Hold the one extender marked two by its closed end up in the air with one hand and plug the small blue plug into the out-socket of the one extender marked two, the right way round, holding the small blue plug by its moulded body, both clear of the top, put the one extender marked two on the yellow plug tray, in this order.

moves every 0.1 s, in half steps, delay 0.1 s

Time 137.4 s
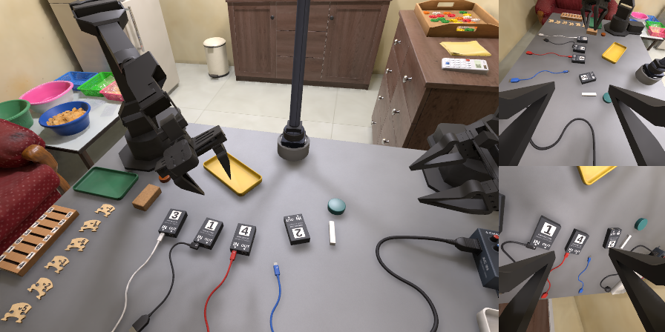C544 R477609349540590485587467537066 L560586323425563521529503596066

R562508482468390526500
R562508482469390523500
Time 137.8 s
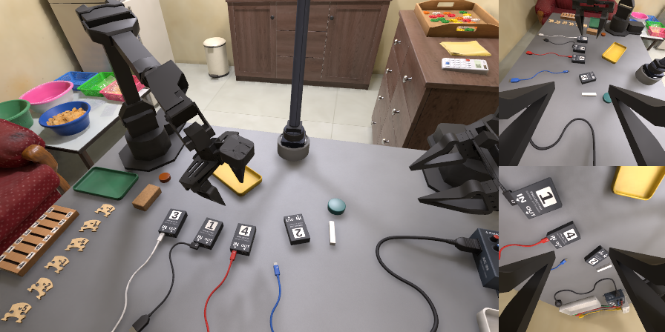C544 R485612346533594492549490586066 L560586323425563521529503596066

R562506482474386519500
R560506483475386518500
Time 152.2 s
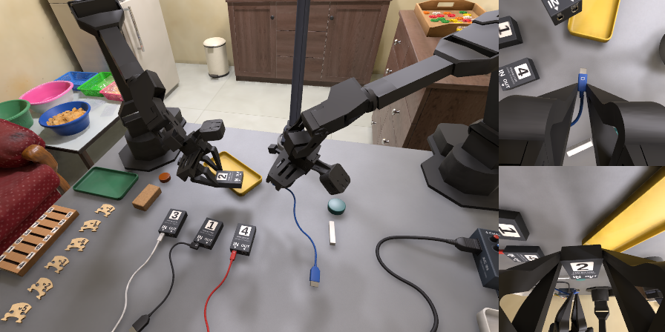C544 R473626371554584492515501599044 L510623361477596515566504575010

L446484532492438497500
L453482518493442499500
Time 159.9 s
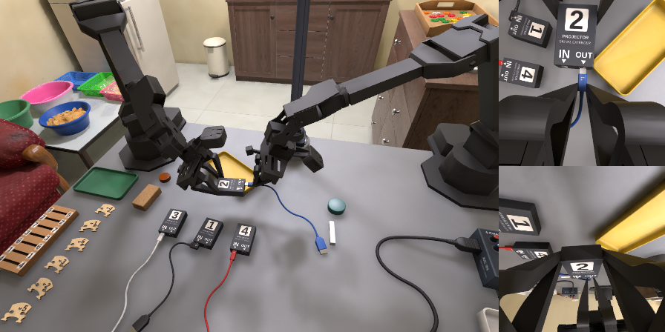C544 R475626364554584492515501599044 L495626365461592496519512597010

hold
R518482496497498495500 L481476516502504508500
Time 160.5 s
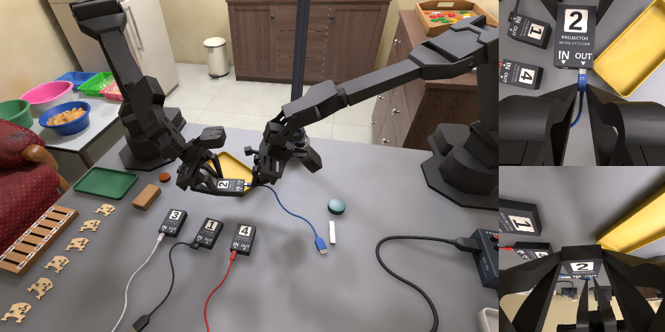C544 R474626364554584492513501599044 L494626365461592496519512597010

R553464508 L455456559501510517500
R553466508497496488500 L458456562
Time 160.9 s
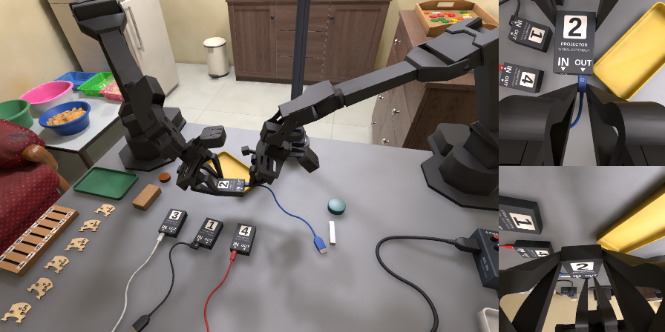C544 R475626364554584492513502599044 L493626365461592496519512597010

R524480500499500494500 L490448527499506512500
R514484496500504496500 L501454511498504510500
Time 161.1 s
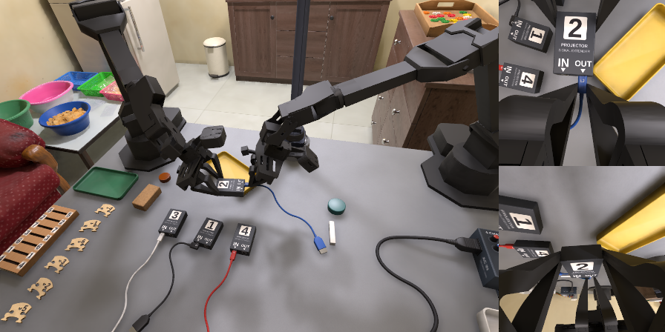C544 R475626364554584492513502599044 L493626365461592496518512598010

R504490494501504497500 L508460498498502505500
R498490490 L506462493498500505500
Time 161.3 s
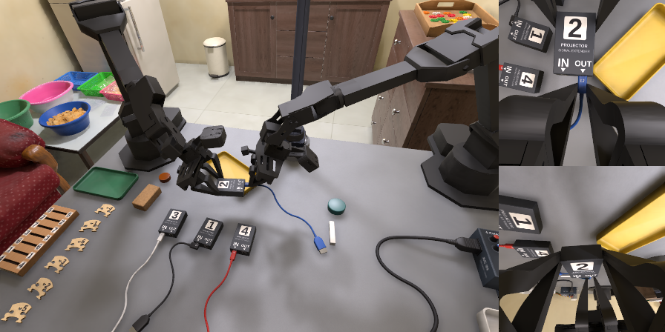C544 R475626364554584492513501599044 L493626365461592496518512598010

L503462492
R497490488 L499462494
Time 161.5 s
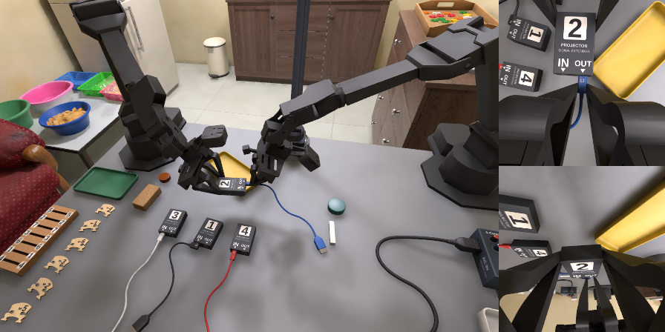C544 R476626365554584492513501599044 L494626366461592496519512597010

R499490487 L498460496499500507500
R500488487 L496460497
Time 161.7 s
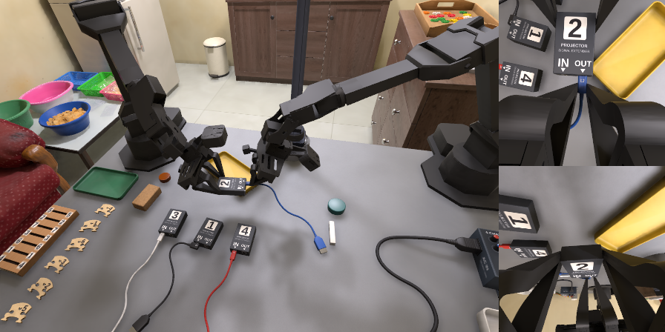C544 R476626365554584492513500599044 L494626366461592496519512597010

hold
hold
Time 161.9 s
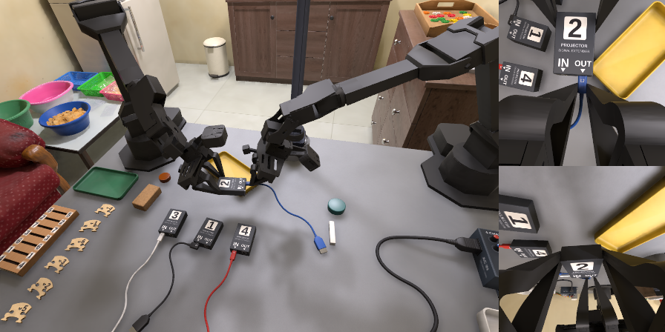C544 R476626365554584492513500599044 L494626366461592496519512597010

L496460497499500507516
hold
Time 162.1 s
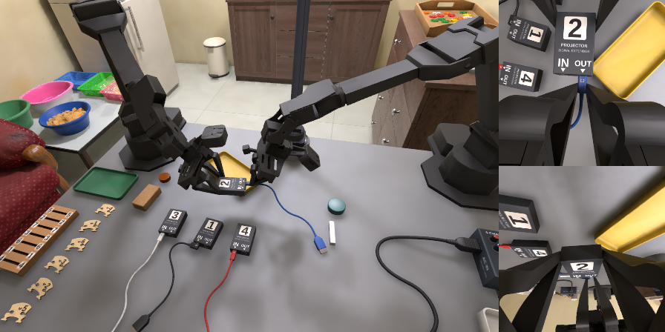C544 R476626365554584492513500599044 L494626366461592496519512597010

hold
hold
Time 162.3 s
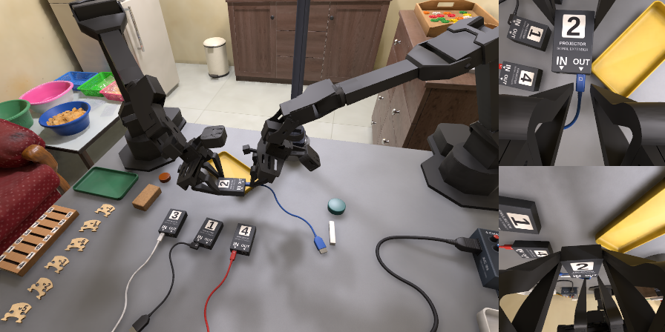C544 R475626364554584492514500599044 L494626366461592496519512597025

L496458497
R508488494496500497500 L503448496
R508486498 L514436493
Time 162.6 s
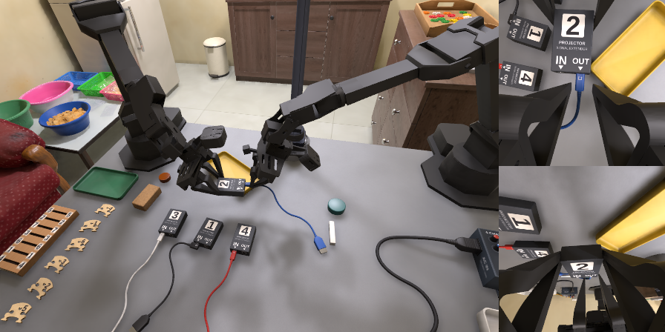C544 R475626364554584492514500599044 L494626366461592496519512597026

R505486515497502495500 L533422487
R500488538497506495500 L556414478
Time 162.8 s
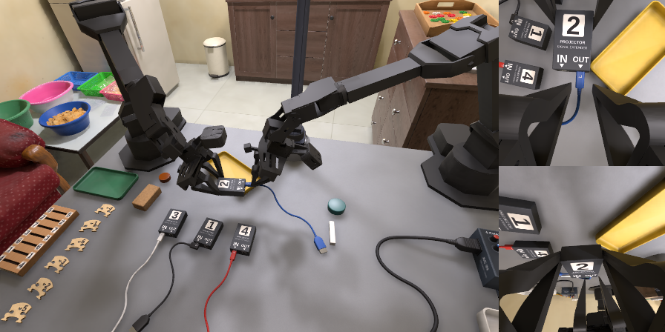C544 R475626364554584492514500599044 L495624366461592496519513597026

R487492566495512494500 L577414466
R479494587495516494500 L593418458
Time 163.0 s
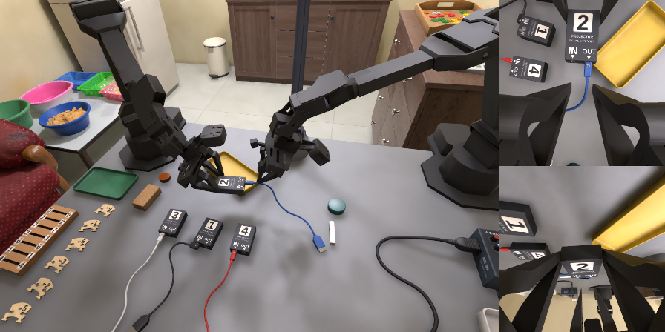C544 R475626367554584492516500599044 L500620364461592496520513597026

R474500600496518495500 L591426459
R473502603496520495500 L580436467
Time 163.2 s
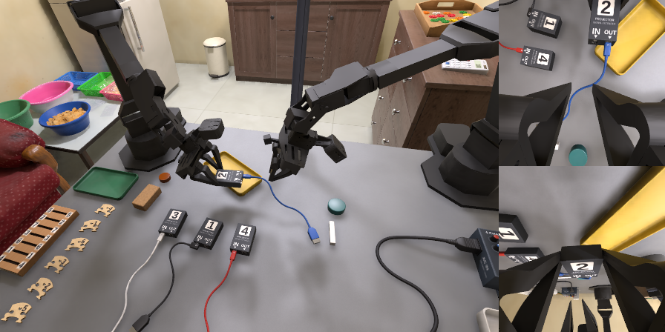C544 R473626375555583489520500598044 L508616361461592496520513597026

R471504604496520495500 L552450480
R474506600496518495500
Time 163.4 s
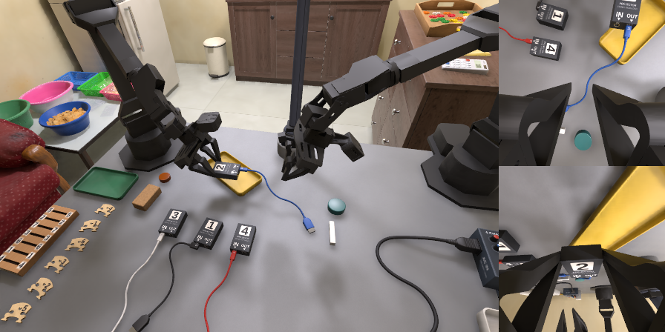C544 R471627383554583485527499596044 L514613358461592496519513597026

R478514585496514495500
R486526564494508496500
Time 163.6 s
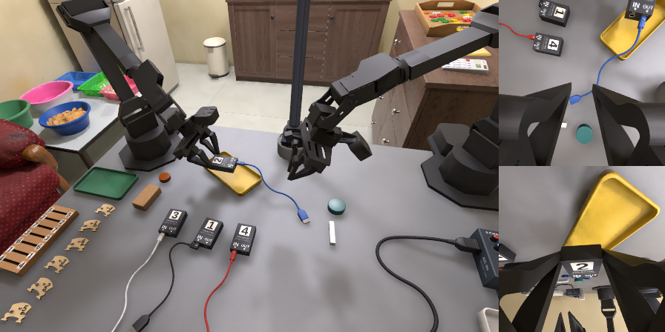C544 R468629394553583482535498594044 L516612357461592496519512597026

R491538537
R497546517495500498500
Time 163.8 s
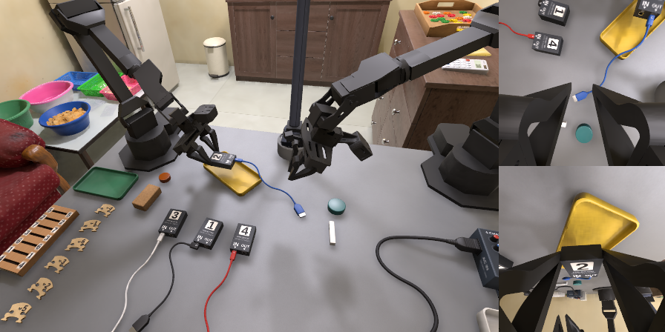C544 R467631397553582481536499593044 L516612357461592496519512597026

R500544504
R499538498
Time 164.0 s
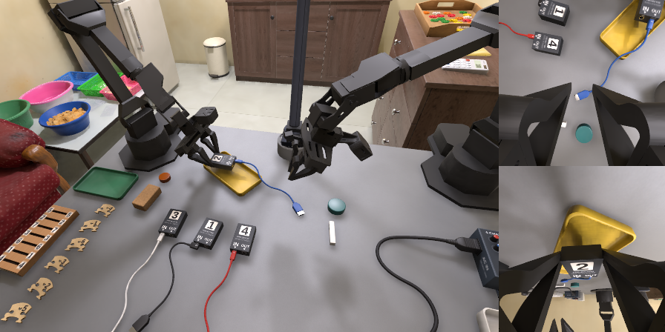C544 R467635399554582480534501594044 L516612357461592496519512597026

R499528498502506499500
R499520498
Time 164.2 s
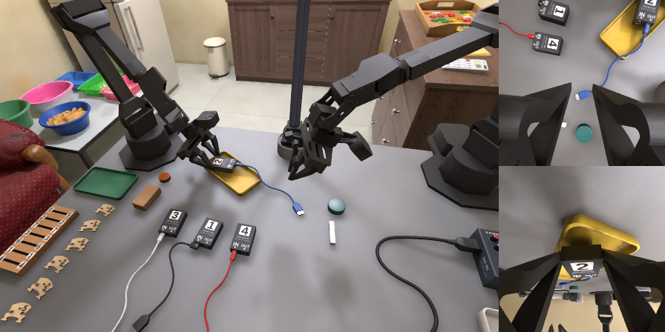C544 R467638399553582479533502594044 L516612357461592496519512597026

R499512498
hold
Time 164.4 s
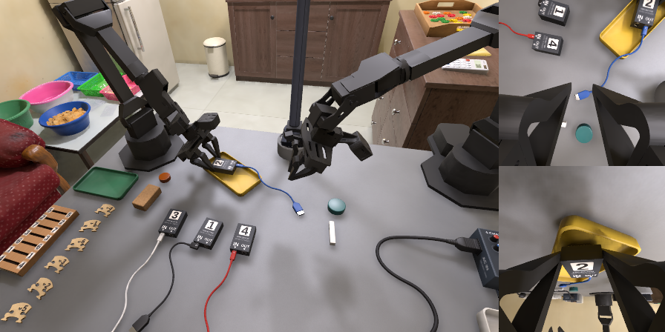C544 R467639399553582479533502594044 L516612357461592496519512597026

hold
hold
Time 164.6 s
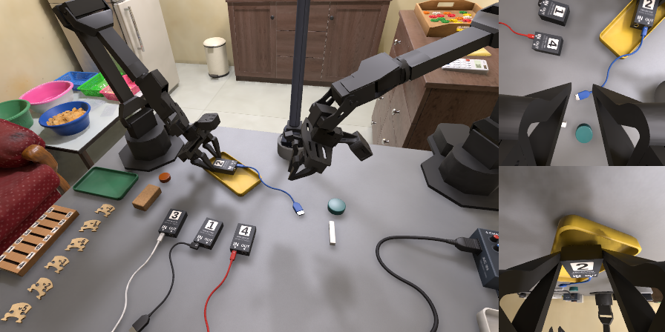C544 R467639399554582479534502594044 L516612357461592496519512597026

hold
R495506498503504501511
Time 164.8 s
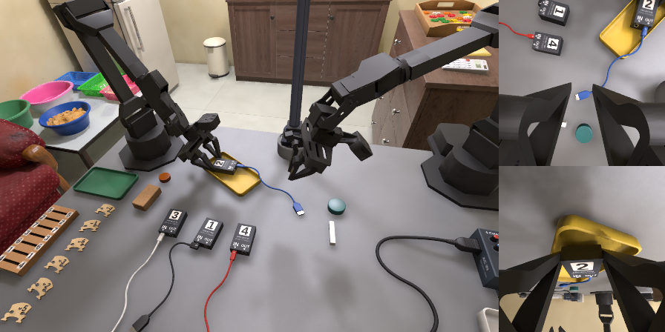C544 R467639399554582479534501594044 L516612357461592496519512597026

hold
hold
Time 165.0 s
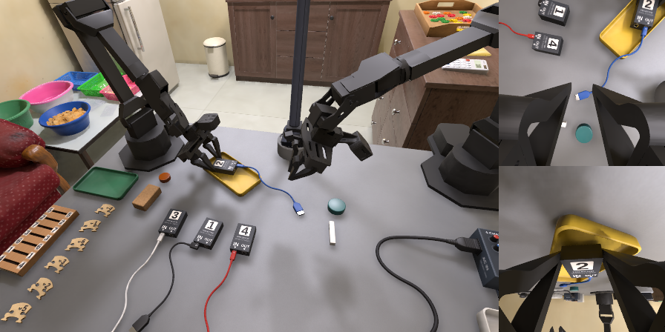C544 R467639399554582479534501594049 L516612357461592496519512597026

R495504498
R495502498
R499492498502502499500
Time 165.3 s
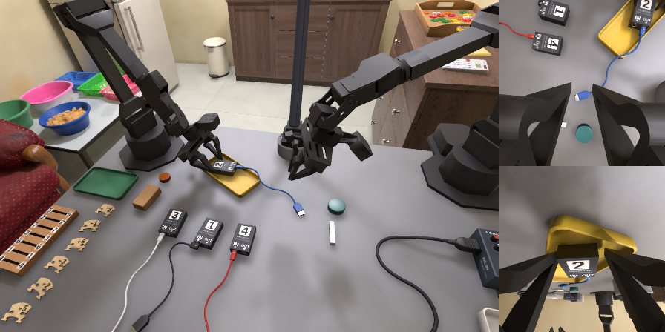C544 R467639399554582479534501594055 L516612357461592496519512597026

R505482496501502497500
R509470496500500496500
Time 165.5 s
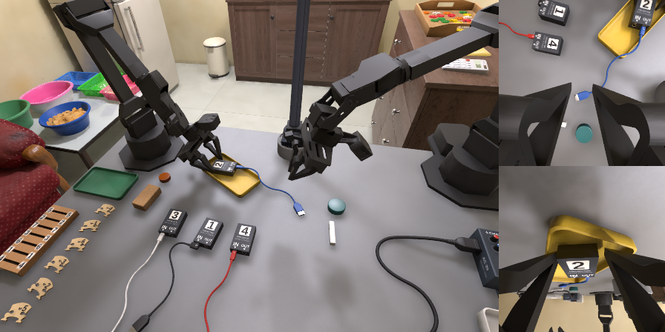C544 R467639399554582479534501594055 L516612357461592496519512597026

R514458496496496495500
R505440497491492495500
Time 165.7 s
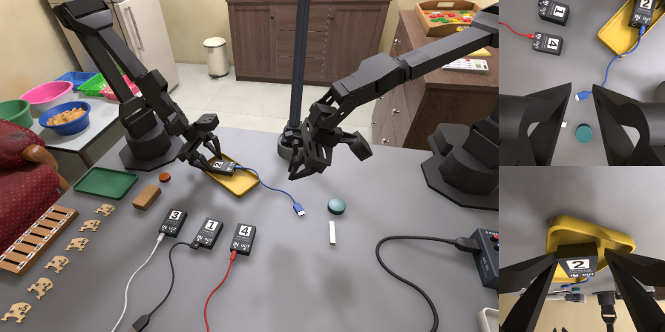C544 R467639399554582480537498593055 L516612357461592496519512597026

R489428501
R463414506488492499500
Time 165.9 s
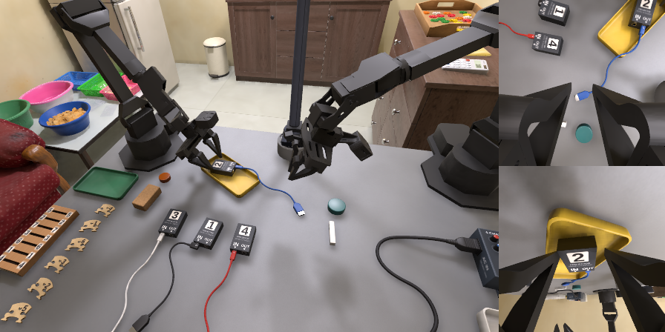C544 R467636399555581480538497593055 L516612357461592496519512597026

R434406511
R419404516
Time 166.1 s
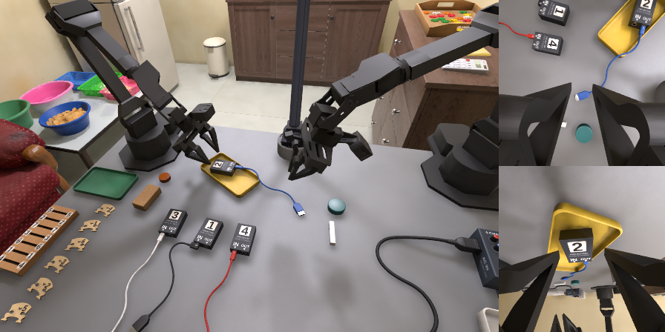C544 R465630400555581480535498594055 L516612357461592496519512597026

R419412520
R438430518 L497470499
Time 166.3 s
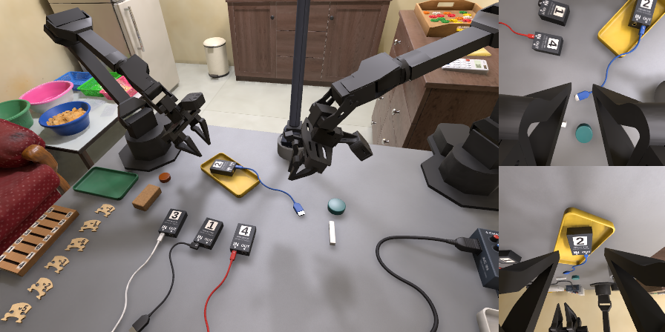C544 R459623402555581479534500594055 L516612357461592496519512597026

R464452513
hold
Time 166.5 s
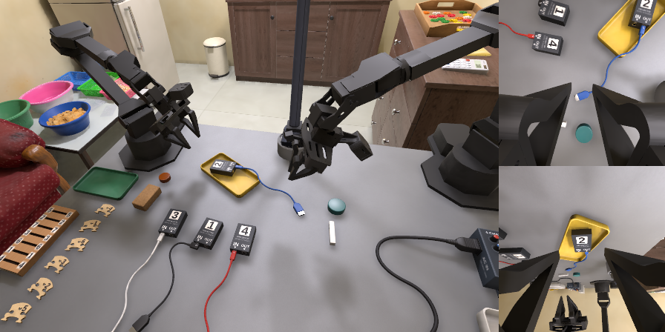C544 R452618404555581479534501594055 L516612357461592496519512597026

hold
hold
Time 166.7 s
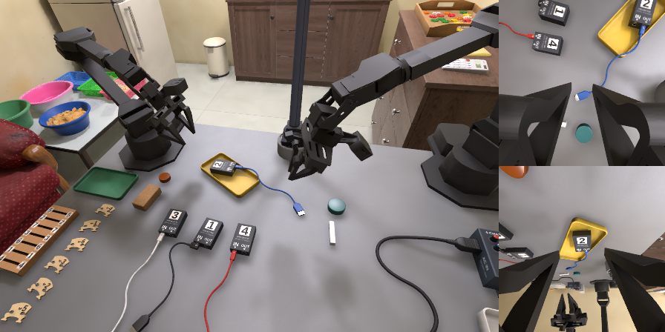C544 R450616405555581479534501594055 L516612357461592496519512597026

hold
hold
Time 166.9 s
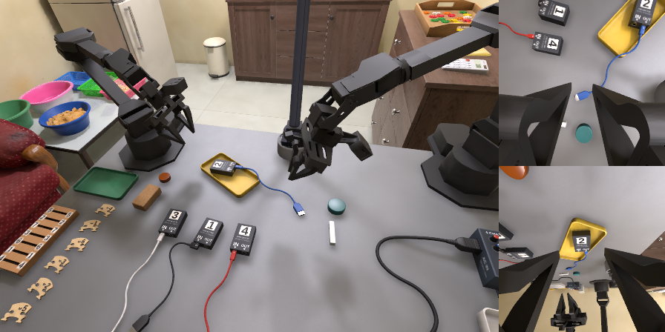C544 R450616405555581479534501594055 L516612357461592496519512597026

hold
hold
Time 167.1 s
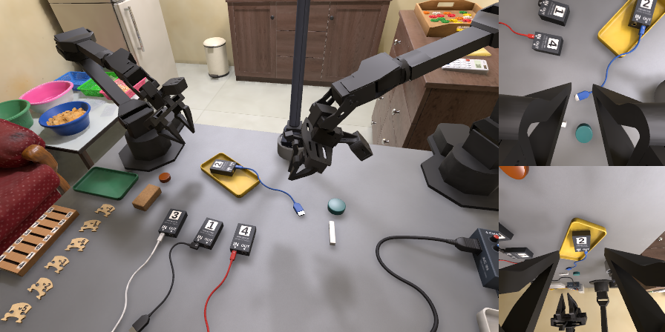C544 R450616405555581479534501594055 L516612357461592496519512597026

hold
hold
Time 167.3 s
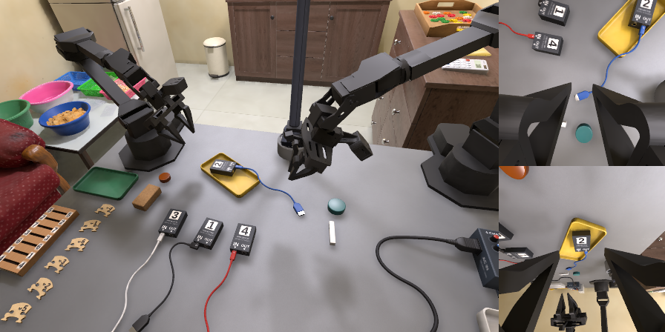C544 R450616405555581479534501594055 L516612357461592496519512597026

hold
hold
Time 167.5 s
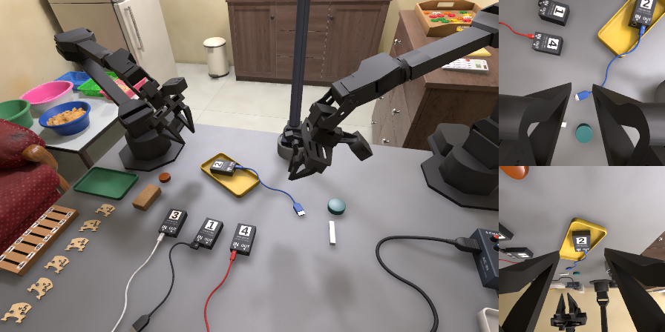C544 R450616405555581479534501594055 L516612357461592496519512597026

done
